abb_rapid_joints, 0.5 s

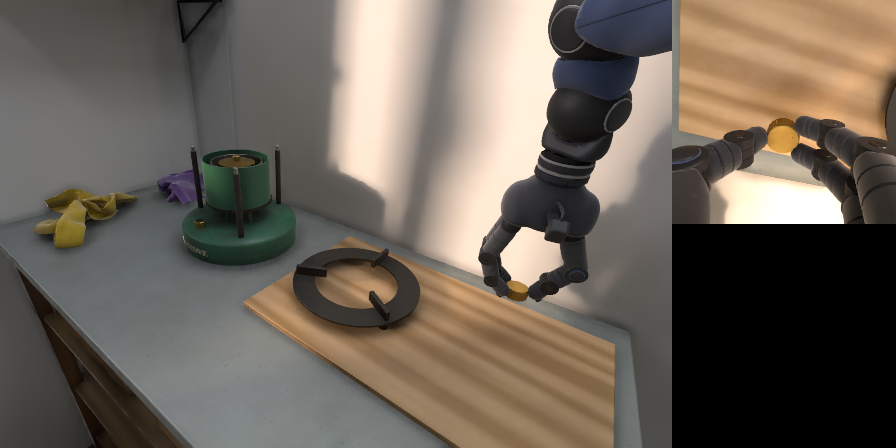R joints 127 45 -126 104 -72 18 47, 787 -339 937, 11 1 -99, -15 99 0, 24, tips 0 -27 177, 15 20 178, -15 18 178. Torso joints 530. Camera 266 -331 1239, 75 48 -45, 56 -82 6
MoveAbsJ [127.0,45.1,-125.6,104.1,-72.1,17.6,46.5], vmax, fine, tool0;
g_MoveTo 23.8;
Set_thumb [0.0,-27.3,176.5];
Set_index [15.2,19.6,177.7];
Set_middle [-15.2,18.4,178.1];
Set_torso [529.8];

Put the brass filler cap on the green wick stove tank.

MoveAbsJ [127.9,40.1,-120.1,112.3,-72.4,19.2,60.2], vmax, fine, tool0;
g_MoveTo 9.3;
Set_thumb [0.0,-20.3,174.7];
Set_index [15.2,15.3,176.4];
Set_middle [-15.2,12.4,176.0];
Set_torso [530.8];
